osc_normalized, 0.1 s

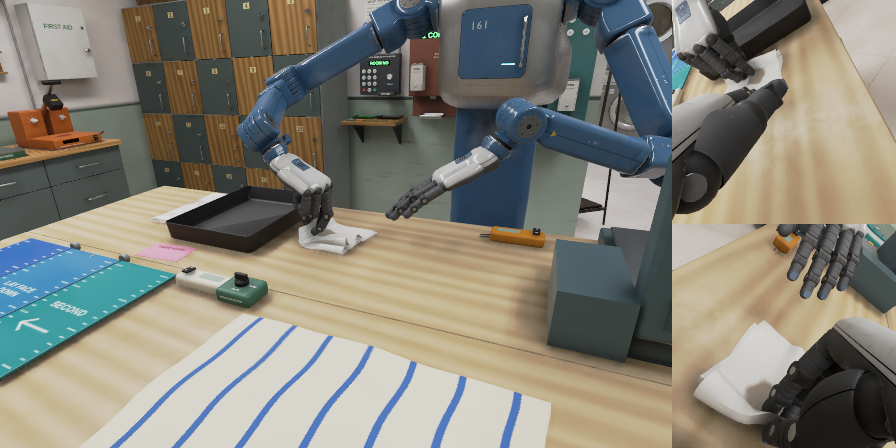R 627 -349 29, -1 0 -100, -1 100 0, 1, tips 22 52 178, 34 74 179, 9 75 179, -14 61 79, -31 59 72. L 527 -16 46, -1 1 -100, -26 97 1, 42, tips 79 -148 105, 38 -204 137, 6 -218 145, -25 -205 138, -57 -174 121. Camera 1476 151 417, -83 -42 -37, -44 90 -4

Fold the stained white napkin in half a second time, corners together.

[0.000, 0.000, 0.000, 0.000, 0.000, 0.000, 1.00, 0.000, 0.000, 0.000, 0.000, 0.000, 0.000, 0.000, 0.000, 0.000, 0.000, 0.000, 0.000, 0.000, 0.000, 0.000, 0.001, -0.062, -0.062, 0.000, 0.000, 0.000, 0.39, 0.000, 0.000, 0.000, 0.000, 0.000, 0.000, 0.000, 0.000, 0.000, 0.000, 0.000, 0.000, 0.000, 0.000, 0.000]
